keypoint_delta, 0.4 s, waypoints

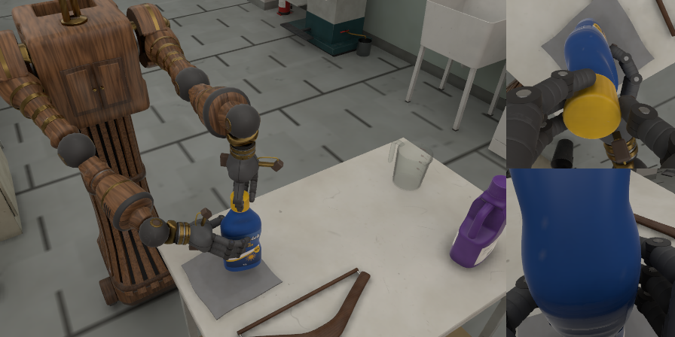R -52 889 781, 93 31 21, 22 0 -98, 54, tips 0 -39 144, 23 34 146, 0 33 146, -23 31 146. L -40 747 785, -4 100 1, -18 1 -98, 41, tips 0 32 144, 23 -5 146, 0 -27 147, -23 -23 146. Camera 1049, -1 64 77, 100 2 0

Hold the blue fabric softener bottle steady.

R498499500504499486498499515t500532491i500481496m500481495r500482495 L493497495482499533533499469t500470489i500506497m500521493r500521492
